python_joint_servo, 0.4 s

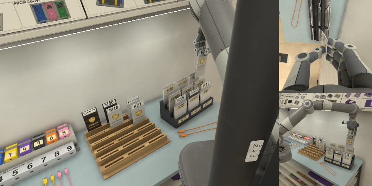R joints -12 50 -50 63 19 97 -96, 754 -108 366, 13 17 -98, 83 52 20, 0, tips 0 -11 175, 30 8 178, 0 8 178, -30 8 178. Torso joints 821. Camera -204 263 735, 85 2 -53, -5 -99 -11
arm.servo_j([-0.206, 0.865, -0.877, 1.097, 0.334, 1.697, -1.672])
arm.gripper.move(0.000)
arm.move_thumb(0.000, -0.011, 0.175)
arm.move_index(0.030, 0.008, 0.178)
arm.move_middle(0.000, 0.008, 0.178)
arm.move_ring(-0.030, 0.008, 0.178)
torso.move(0.821)

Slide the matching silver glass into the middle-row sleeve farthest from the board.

arm.servo_j([-0.217, 0.853, -0.877, 1.151, 0.352, 1.652, -1.678])
arm.move_thumb(0.000, 0.009, 0.165)
arm.move_index(0.030, -0.004, 0.173)
arm.move_middle(0.000, -0.005, 0.172)
arm.move_ring(-0.030, -0.004, 0.173)
